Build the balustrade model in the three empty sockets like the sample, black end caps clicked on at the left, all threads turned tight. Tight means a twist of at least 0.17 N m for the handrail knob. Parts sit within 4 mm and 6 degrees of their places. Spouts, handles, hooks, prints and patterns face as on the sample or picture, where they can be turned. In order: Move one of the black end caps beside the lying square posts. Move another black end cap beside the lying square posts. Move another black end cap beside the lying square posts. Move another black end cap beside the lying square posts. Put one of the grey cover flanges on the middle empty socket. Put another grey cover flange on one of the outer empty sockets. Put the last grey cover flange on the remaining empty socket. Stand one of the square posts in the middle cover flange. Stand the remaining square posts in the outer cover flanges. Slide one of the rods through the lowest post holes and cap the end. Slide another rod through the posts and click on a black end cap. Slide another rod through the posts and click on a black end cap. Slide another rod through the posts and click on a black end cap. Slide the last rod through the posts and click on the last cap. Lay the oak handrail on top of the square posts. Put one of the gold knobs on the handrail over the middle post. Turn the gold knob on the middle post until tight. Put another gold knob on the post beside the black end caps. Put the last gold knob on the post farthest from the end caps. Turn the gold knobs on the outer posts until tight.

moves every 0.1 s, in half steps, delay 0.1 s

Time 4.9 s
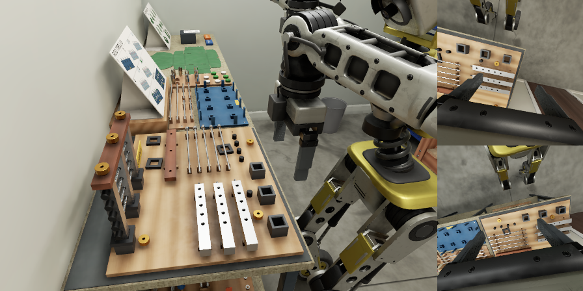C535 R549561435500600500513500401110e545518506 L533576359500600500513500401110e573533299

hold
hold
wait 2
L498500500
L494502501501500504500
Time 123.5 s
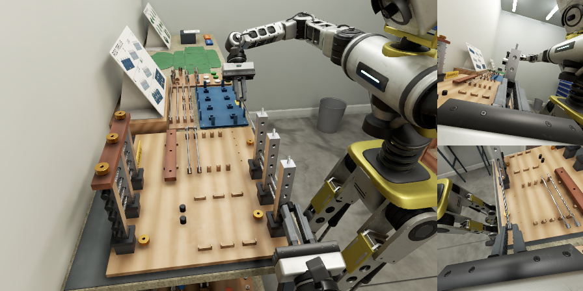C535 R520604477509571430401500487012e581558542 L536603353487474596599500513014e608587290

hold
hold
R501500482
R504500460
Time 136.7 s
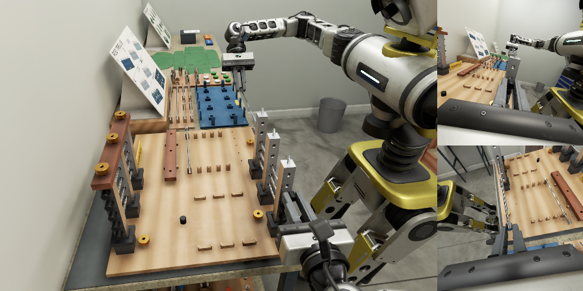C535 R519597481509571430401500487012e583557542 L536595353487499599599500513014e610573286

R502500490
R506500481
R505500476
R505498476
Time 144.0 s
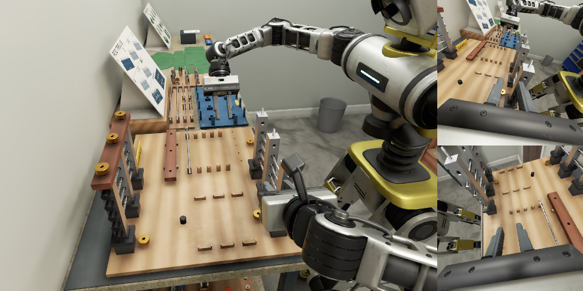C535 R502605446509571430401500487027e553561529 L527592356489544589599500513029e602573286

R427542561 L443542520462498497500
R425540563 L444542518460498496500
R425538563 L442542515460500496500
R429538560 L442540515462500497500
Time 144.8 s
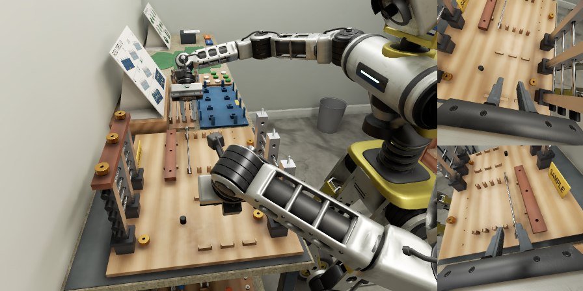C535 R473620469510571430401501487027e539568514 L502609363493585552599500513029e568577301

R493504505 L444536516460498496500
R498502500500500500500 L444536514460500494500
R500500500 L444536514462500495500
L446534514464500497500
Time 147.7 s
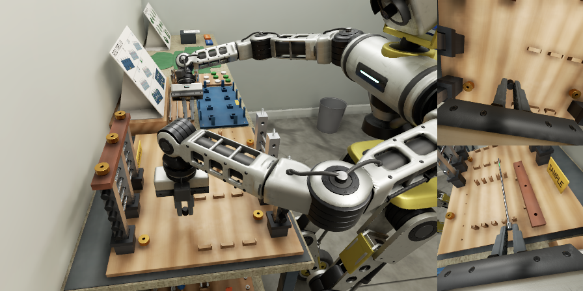C535 R476619472509571430401500487012e541567517 L481623368498600508599500513014e545572327

R594440518 L544464482538500503500
R597440517 L545464480540500504500
R597440517 L547466480540500504500
R594438518 L545466480540500504500
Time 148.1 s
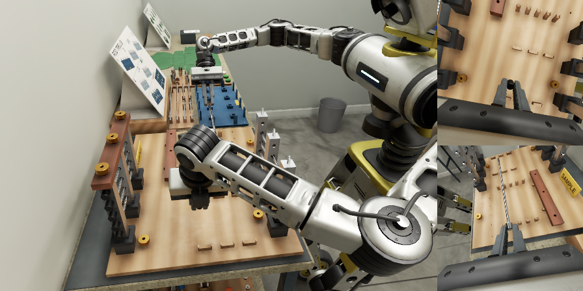C535 R494606476509571430401500488012e559561533 L491614364495594535599501513014e556574311

R590442517 L545464480538500503500
R582446516 L545464478538500503500
R565458512 L545464478540500504500
R545472509 L543462478540502504500
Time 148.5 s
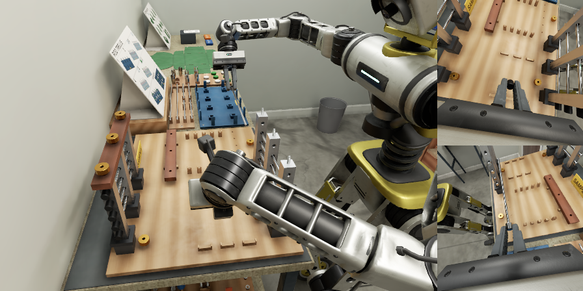C535 R513594480509571430401500488012e577558541 L500607360492580560599500513014e570577299

R522486504 L543462478538502505500
L545464480538500505500
L547464480540500504500
L548466483540500504500
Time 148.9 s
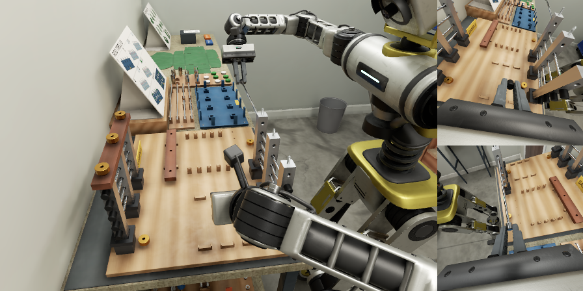C535 R519590481509571430401500487012e583557542 L510599355489559580599501513014e584579292

L551470487538500503500
L553474492538500503500
L556478496540502504500
L557482499540502504500
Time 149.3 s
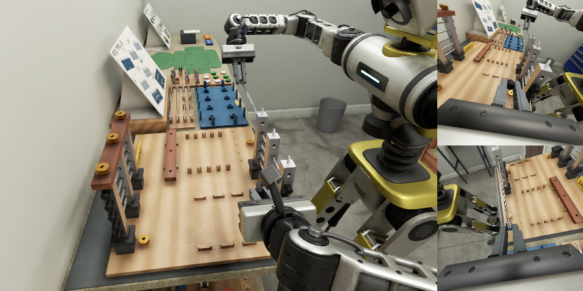C535 R519590481509571430401500487012e583557542 L521592352487534593599500514014e599578288

L557486503538502505500
L552488506534500504500
L540492506524500503500
L526494503516500501500
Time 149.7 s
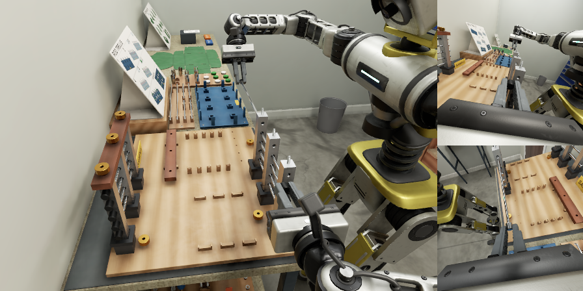C535 R519590481509571430401500487012e582557542 L533589353487508599599500513014e610574286

hold
L504500501
hold
hold
R502498490
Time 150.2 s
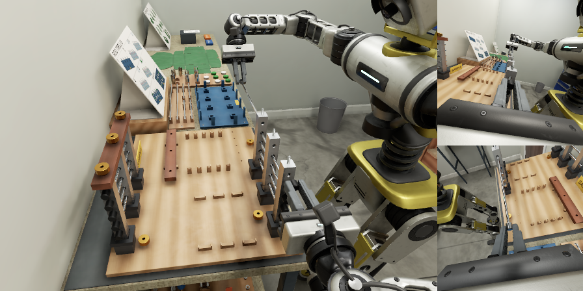C535 R519590481509571430401500487012e582557542 L536588353487500599599500513014e612571285

R506496481
R505498476
R502500478
R501500486
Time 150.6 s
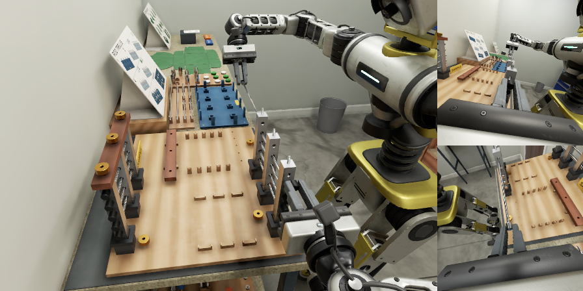C535 R520590478509571430401500487012e582557542 L536588353487501599599500513014e612571285

hold
hold
R503500482
R505500462
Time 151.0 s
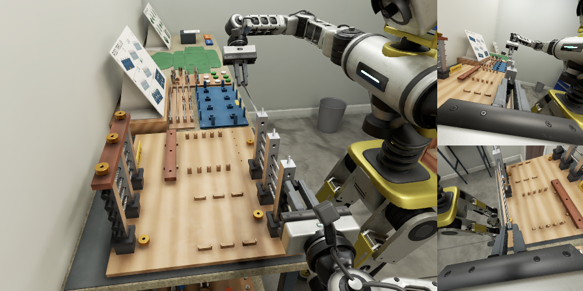C535 R520590476509571430401500487012e582557542 L536588353487501599599500513014e612571285

R507500440
R508498428
R509498422
R509500420
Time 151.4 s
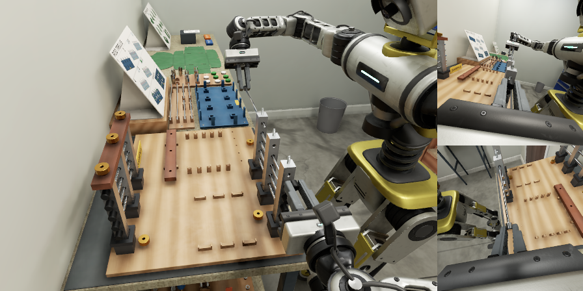C535 R522590465509571430401500487012e578557541 L536588353487501599599500513014e612571285

R509500420
R509500422e456496485 Le500502500
R509500422e453492481
R509498422
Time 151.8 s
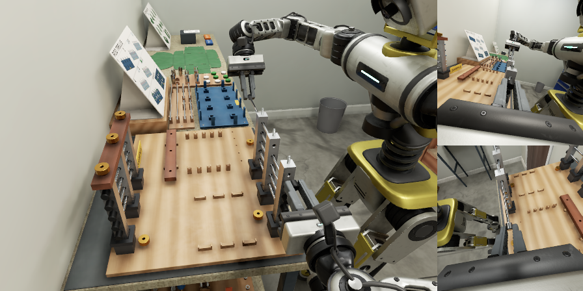C535 R524590448509571430401501487012e569558538 L536588353487501599599500513014e612572285

R509500422
R509500422
R510500429 L499502506
R508498438 L497502514
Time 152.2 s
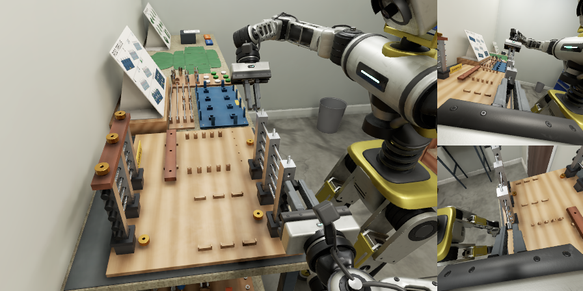C535 R526590431509571430401500487012e557557532 L536588353487501599599500513014e612572285

R504498456 L499500516
R503500472 L499500516
R502500480 L499500514e494502501
R501500484500500502510 L497500514e494504501
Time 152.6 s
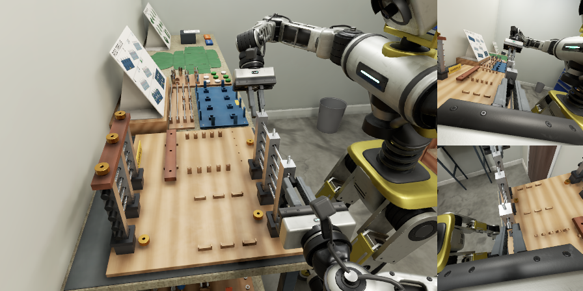C535 R527590421509571430401500487012e550556526 L535588356487501599599500513014e612573286

R500498490500500500509 L498500508e498500500
hold
hold
R500500502 L500500500
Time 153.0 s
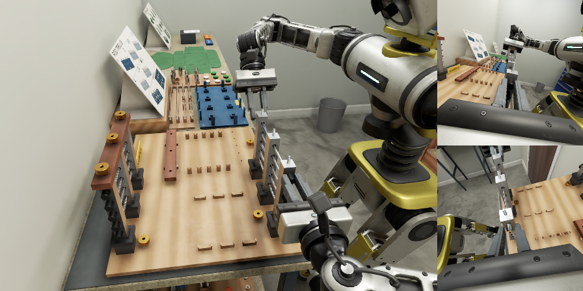C535 R527590419509571430401500487021e548556525 L535588358487501599599500513014e611573286

R500502510
R499502518
R498500520
R499500518
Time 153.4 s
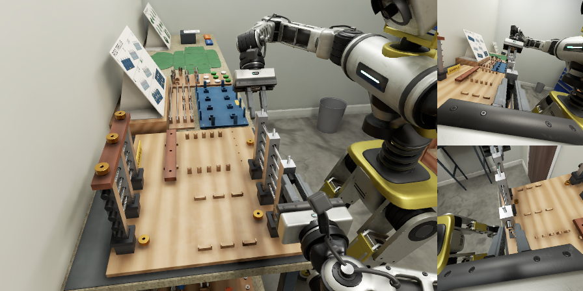C535 R527590421509571430401500487021e549557526 L535588358487501599599500513014e611573286

R498500512
hold
R500500500
R500500500500500500479
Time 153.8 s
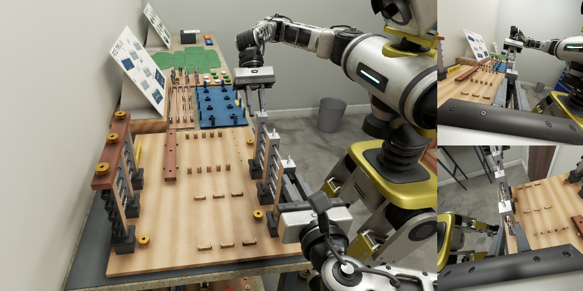C535 R527590423509571430401500487021e551557528 L535588358487501599599500513014e611573286

hold
hold
hold
R500500498
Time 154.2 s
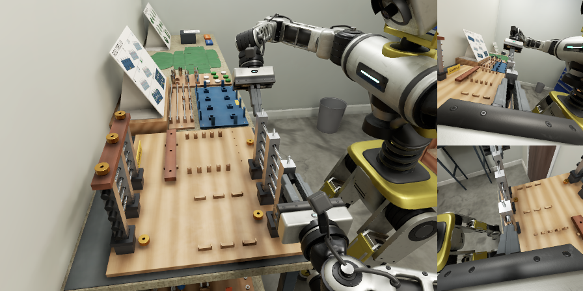C535 R527590423509571430401500487000e551557528 L535588358487501599599500513014e611573286

R502500492
R503500486e491490492 L500500502
R503500484 L499500506
R501500484 L498500512
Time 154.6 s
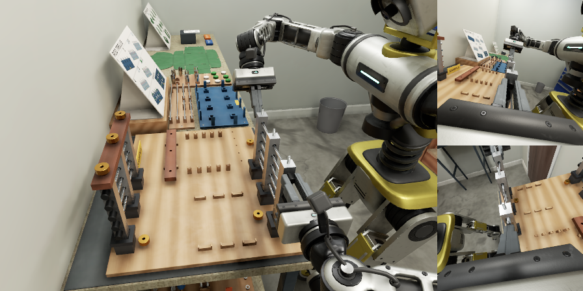C535 R527590422509571430401500487000e550556527 L535588358487501599599500513014e611574286

R501498482 L498500520
R505498476 L499500526
R506498469 L502500533502502500500
R507498463 L501500539
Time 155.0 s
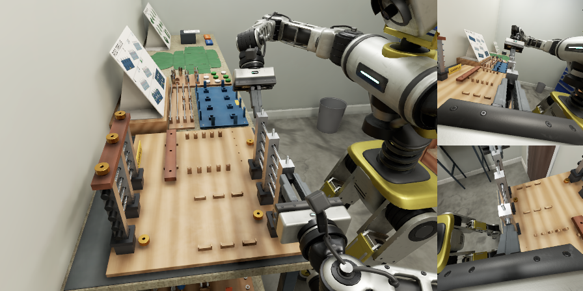C535 R527590421509572431401501488000e549555526 L534588358486501599599500514014e611574286

L500500541
hold
hold
hold
R505500483 L504500519
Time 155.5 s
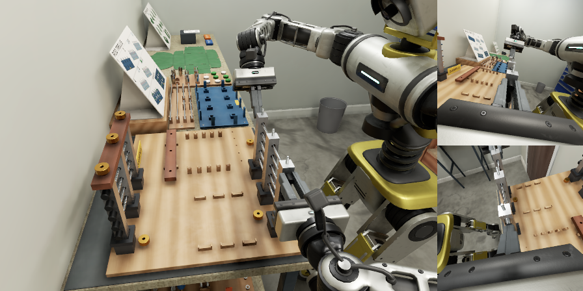C535 R527590421508573432401501488000e548555525 L534588359486501599599500514014e610575286

R505500497 L505500507502502500510
R502502498 L503500505
hold
hold
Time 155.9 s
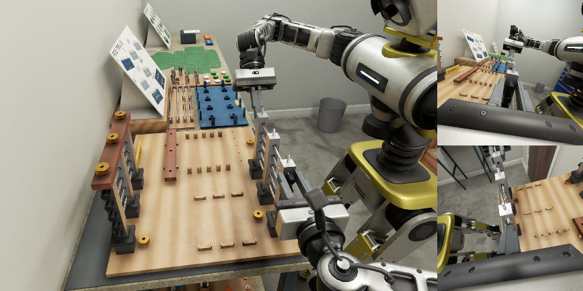C535 R527590421509571430401500487000e549556526 L535589360487500599599500513024e610575286

hold
R500500500
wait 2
R495488513 L500500480498498500500
R487480526504500501540 L500502459494498497500
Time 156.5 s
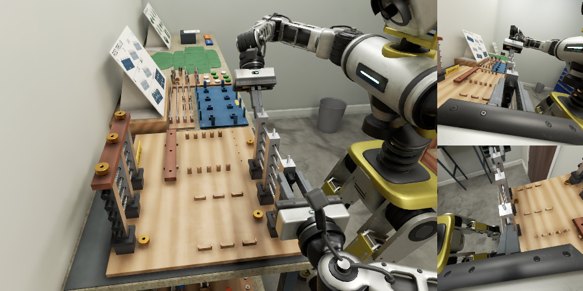C535 R527590421509571430401500487000e549556526 L535588360487500599599500513024e610575286

R459496531514500503540 L489506451485496493500
R430524527524500503540 L475512452477492492500
R408546523530500504516 L462514456470490488500
R402556520534500504500 L461516462468490486500
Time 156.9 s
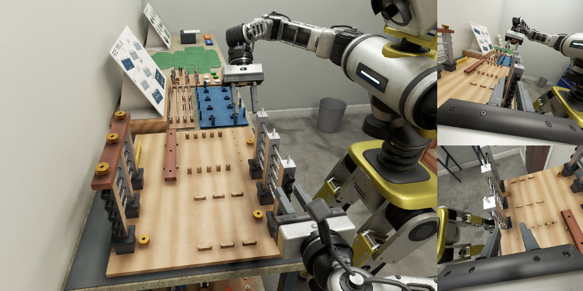C535 R516591427508579439401500487047e548555525 L532590350483513598598497517024e611571285

R403558518534500504500e446488441 L460514466466490487500
R401558518534500504500 L460516466466490487500e477502502
R399558519536500505500 L460516466466488485500
R401558520536500505500 L462514466466488485500
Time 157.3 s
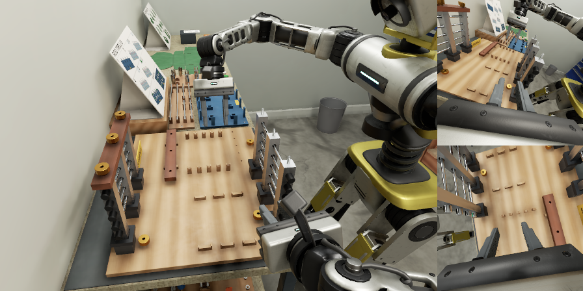C535 R495603431506591460401501487047e537553513 L523593342479539590596492526024e607571285

R401558518535502507500 L464514467468490488500
R401556518535502507500 L467512469471492490500
R405554518533500506500 L476510477479494492500
R411550517529500506500 L485506485487496495500
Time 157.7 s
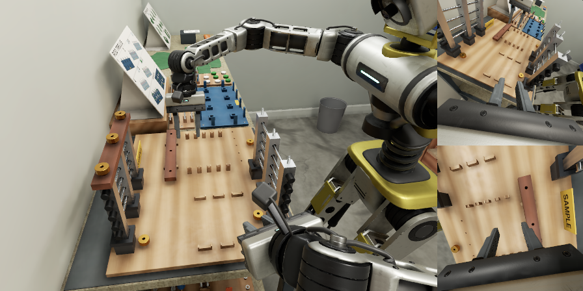C535 R475615434503599484401500487047e527553495 L516596335478559578593490534024e600572286

R432538513524500505500 L493502493492498498500
R454526507518500503500
R475514503 L502500502500500500500
hold
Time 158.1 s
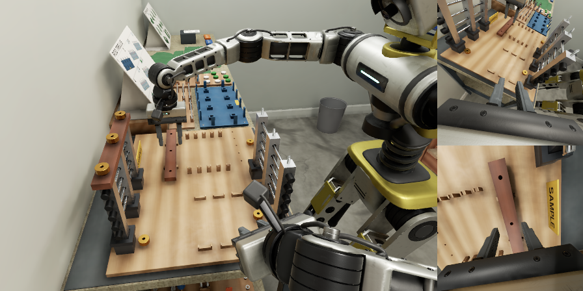C535 R462622437500600499401500487047e523557476 L515597334477563574593490536024e598573287

L500500500
hold
R500502500
R502518500
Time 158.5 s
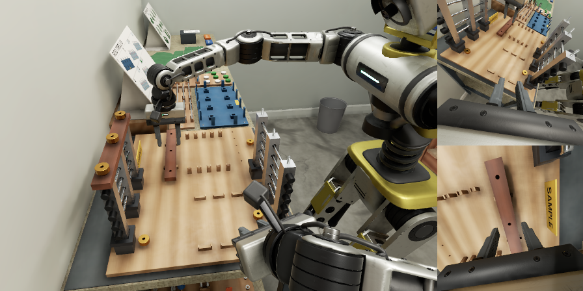C535 R461622437500600500401500487047e523558474 L515597334477563574593490536024e598573287

R504536501
R502544500
R500540500
R500524498
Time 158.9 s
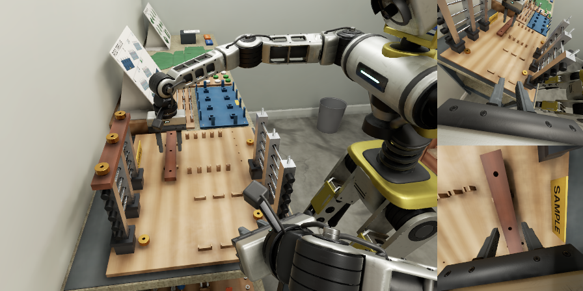C535 R462629437500600499401500487047e523561474 L515597334477563574593490536024e598573287

R500508500502500500500
R500500500
R500500500500500500460
R500500500500500500460
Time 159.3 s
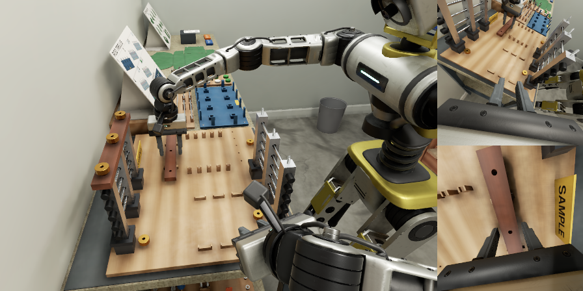C535 R462631437500600500401500487047e523563473 L515597334477563574593490536024e598573287

R500500500500500500462
hold
R500496500
R500480500
R502460498
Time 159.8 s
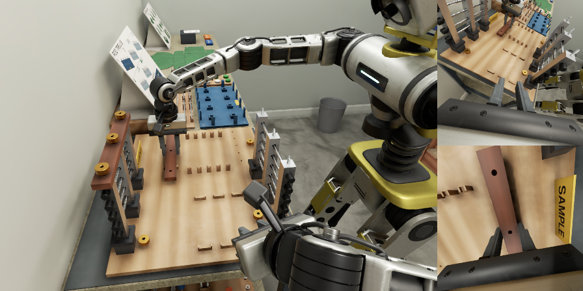C535 R462631437500600500401500487032e523563473 L515597334477563574593490536024e598573287

R512440492
R524428482
R542422471
R557422460
